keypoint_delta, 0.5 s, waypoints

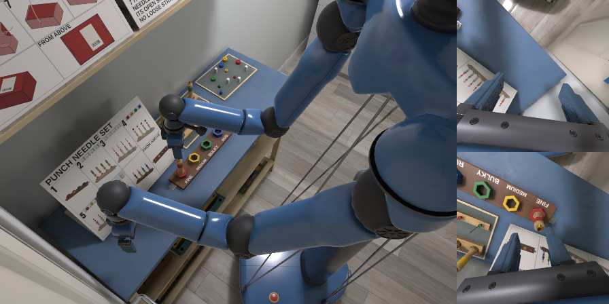R -146 974 649, 0 100 0, 1 0 -100, 44. L -243 927 335, 0 100 0, -1 0 -100, 94. Base. Camera 1143, 2 84 55, 100 -3 0

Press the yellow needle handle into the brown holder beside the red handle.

R512488607511500492492500509 L500500500 B500500500
